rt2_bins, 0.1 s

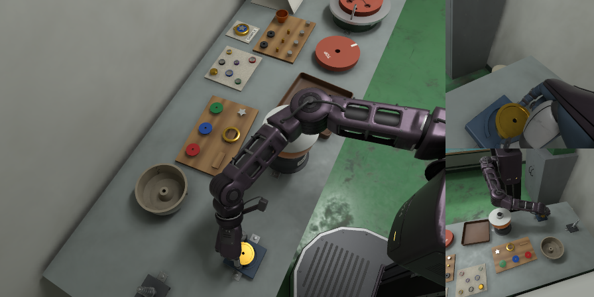R 403 177 43, -22 -6 -97, -24 97 0, 34, tips 12 7 105, 12 70 106, 5 38 52, -9 36 47, -18 35 43. Base. Camera 297 310 901, 30 -38 -87, -87 -48 -9

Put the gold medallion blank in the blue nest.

0 127 128 125 131 120 132 194 128 128 128 128 128 128 128 128 128 128 128 128 128 128 128 128 128 128
